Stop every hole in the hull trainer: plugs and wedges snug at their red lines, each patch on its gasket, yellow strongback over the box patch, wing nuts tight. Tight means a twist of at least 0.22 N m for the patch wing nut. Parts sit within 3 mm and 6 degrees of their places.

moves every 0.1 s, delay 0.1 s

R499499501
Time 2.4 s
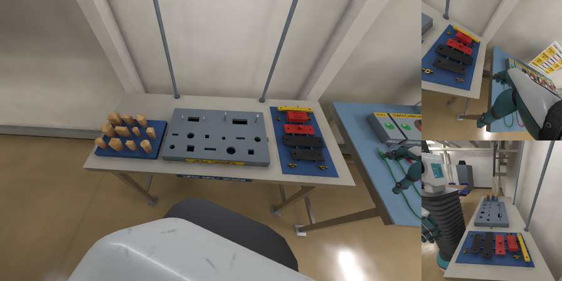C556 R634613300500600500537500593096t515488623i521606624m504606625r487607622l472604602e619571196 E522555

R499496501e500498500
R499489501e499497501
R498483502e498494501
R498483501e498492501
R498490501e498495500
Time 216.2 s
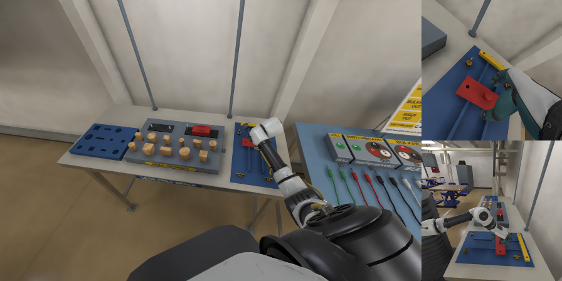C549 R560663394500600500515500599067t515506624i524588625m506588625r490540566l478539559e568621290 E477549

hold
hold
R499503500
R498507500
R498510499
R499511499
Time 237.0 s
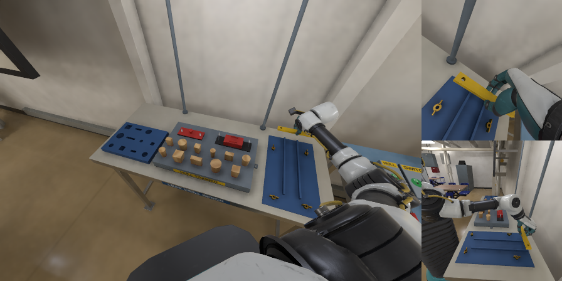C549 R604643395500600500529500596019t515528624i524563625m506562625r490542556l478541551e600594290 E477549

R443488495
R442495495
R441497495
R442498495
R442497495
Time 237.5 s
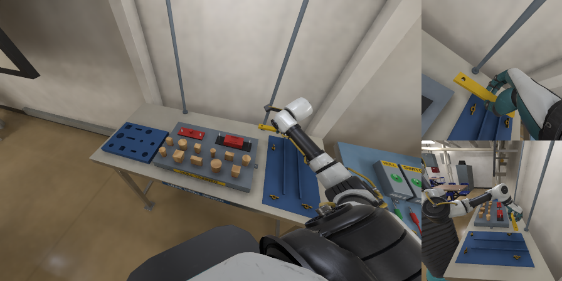C549 R575641392500600500529500596019t515528624i524563625m506562625r490542556l478541551e586609291 E477549

R442498494
R443497494
R443498494
R443497495
R445498495
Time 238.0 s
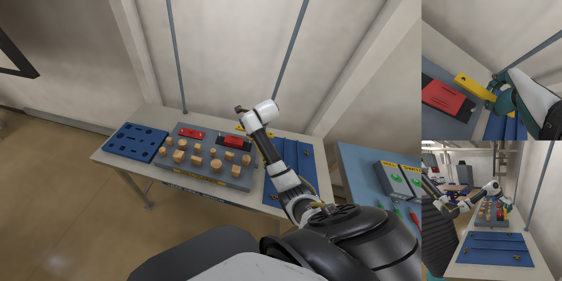C549 R546640390500600500529500596019t515528624i524563625m506562625r490542556l478541551e557623294 E477549

R450499495
R459501495
R474505496
R486509498
R495507498
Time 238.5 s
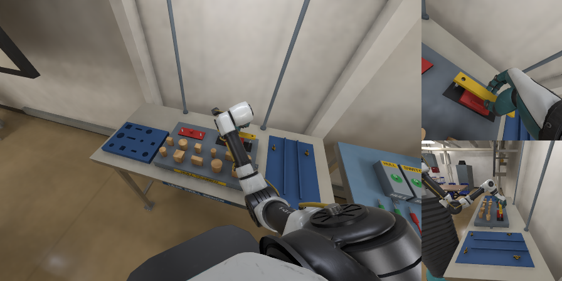C549 R529643388500600500529500596019t515528624i524563625m506562625r490542556l478541551e538626293 E477549

hold
hold
R499498499
hold
R499499499
R499501499501499500500
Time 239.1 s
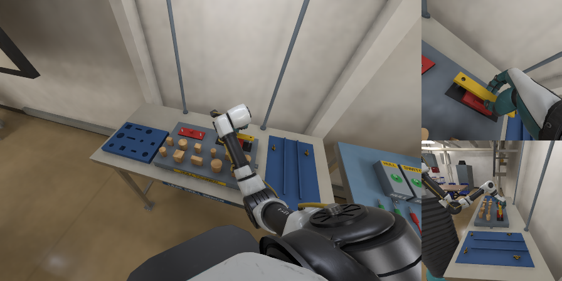C549 R528644388500600500529500596019t515528624i524563625m506562625r490542556l478541551e538626292 E477549

R500503499501498500500
R500504498
R500504499
R499505499
R499503498
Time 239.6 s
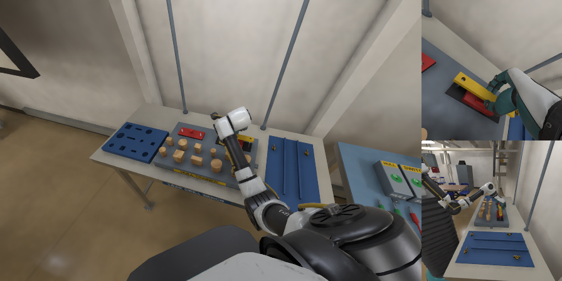C549 R528647388500600500527500596019t515528624i524563625m506562625r490542556l478541551e538627291 E477549

hold
hold
R500498499
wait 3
R499501499
R499505499
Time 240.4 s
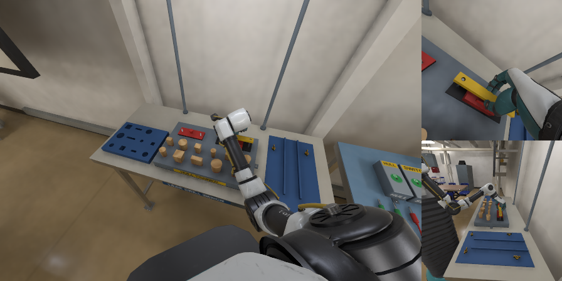C549 R528648388500600501527499596019t515528624i524563625m506562625r490542556l478541551e539627291 E477549

R499506498
R500504498
R500501499
hold
hold
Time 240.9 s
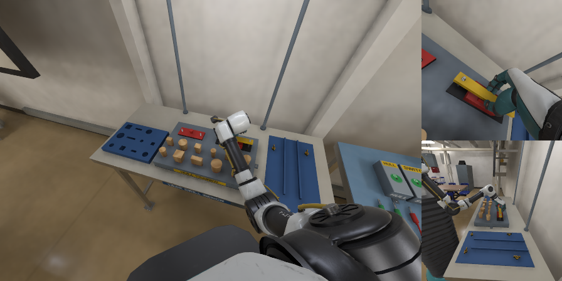C549 R529651388500600501527499596019t515528624i524562625m506562625r490542556l478541551e539628290 E477549

Rt501508498i499496499m500495498
R499498499t500500499i500499500m500499500
Rt500498500i500502500m500502500
Rt500497500i500505500m500505500
Rt500492500i500512500m500512500r500499502l500499502
Rt500494500m500511500r500498506l501497503
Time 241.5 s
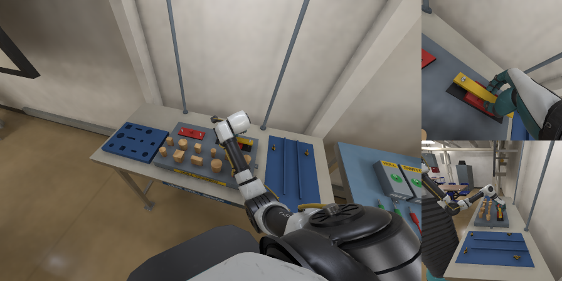C549 R528651388500600500527500596026t515525624i524566625m506566625r490542556l478541551e539628290 E477549

Ri500506500m500506500r500499505l501499505
Rt500503501i500498500m500498500r500500508l501499507
R504491499t500505500i500497500m500498500r500500505l500500505
R510480499500502500500t500510498i499495499m500496498r500500502l500500501
R521477499501509500500t500504499i500498499m500498499r500500501l500500501
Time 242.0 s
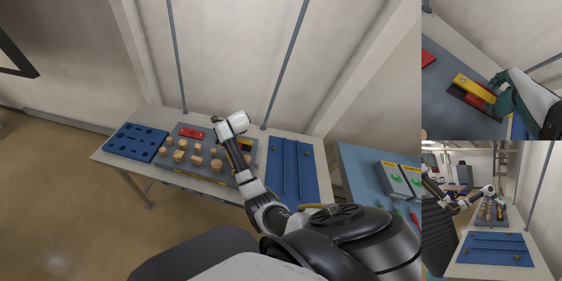C549 R530649388500600501527499596033t515524624i524571625m506572625r491540565l479539559e540627291 E477549

R533483498500519500500t500507499i500496499m500496499r499500499l500501499
R538492497500526500500t500499501i500500501m500500501r500500501l500500501
R536495498500529500500t500506499i500497500m500497500r500500498l500500499
R532498498500530500500t500495501i500501501m500500501r500500501l500500501
R529498499500530500500
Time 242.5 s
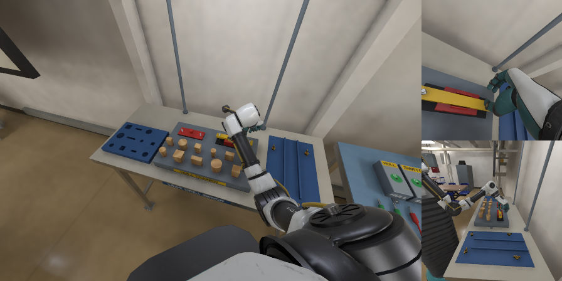C549 R546643388499600501562500579022t515531623i524567625m506568625r490540565l479539559e547624295 E477549

R528498499500530499500i500501500
R528497499500530499500
R528498498500530500500
R529498498500530500500
R530498498499530500500
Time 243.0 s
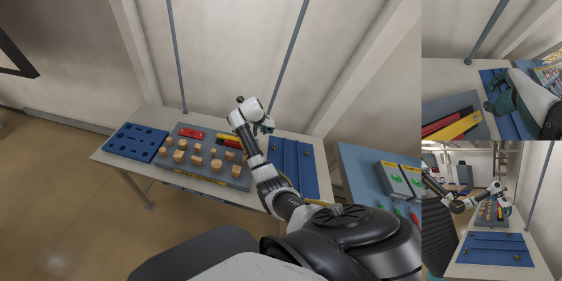C549 R561643388500600501593500535029t515525624i524568625m506569625r490540566l478539560e549619303 E477549

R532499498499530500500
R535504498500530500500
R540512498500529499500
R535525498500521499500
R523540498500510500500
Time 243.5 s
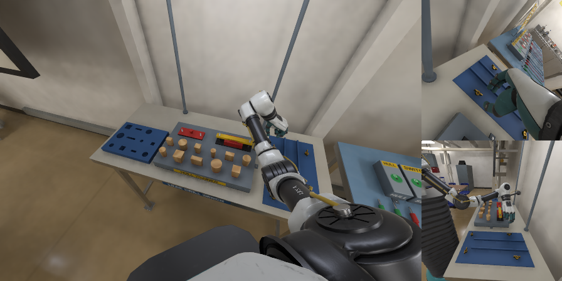C549 R580648388500600500599500483029t515525624i524569625m506569625r490540566l478539560e553610312 E477549

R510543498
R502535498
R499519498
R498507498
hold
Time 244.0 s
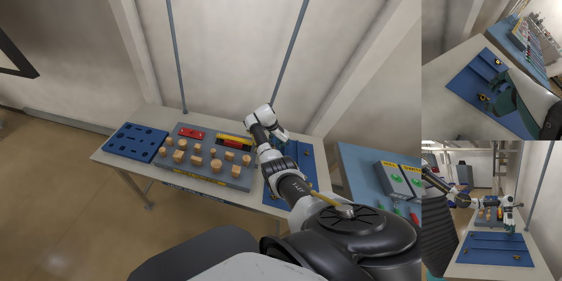C549 R584665387500600500598500479029t515525624i524569625m506569625r490540566l478539560e551611312 E477549

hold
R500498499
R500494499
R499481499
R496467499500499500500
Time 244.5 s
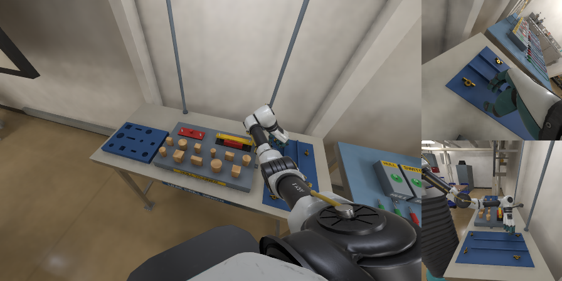C549 R584664387500600500598500479029t515525624i524569625m506569625r490540566l478539560e551611311 E477549

R488457499500495500500
R479457499500489500500
R473468500500481500500
R472483500500474500500
R474493499500471500500
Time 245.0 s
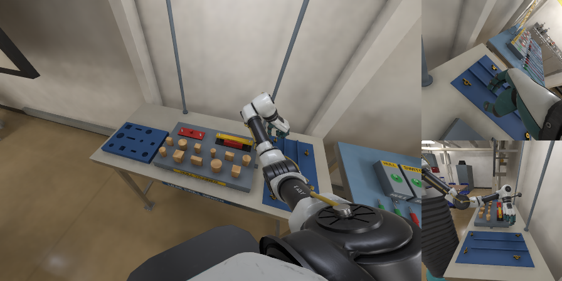C549 R575646388500600500600500499029t515525624i524569625m506569625r490540566l478539560e552615307 E477549

R478496499500471500500
R481497499500471500500
R483498499500471500500
R485499498500471500500
R487498497500471500500
